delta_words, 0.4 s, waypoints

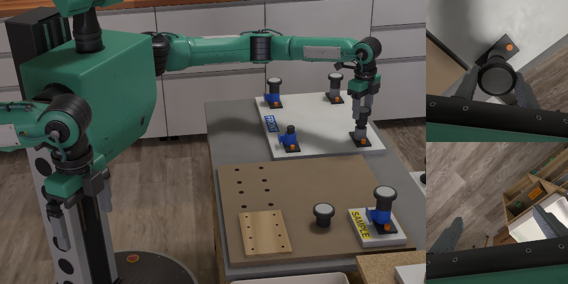R -261 611 830, 0 100 0, 46 0 89, 110. L 436 823 1649, 0 100 0, 75 0 66, 54. Base. Camera 942, -3 48 88, 100 5 0

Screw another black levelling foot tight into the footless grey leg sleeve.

R right 0 L down 5 near 1 cw 11 close 10 B500500500
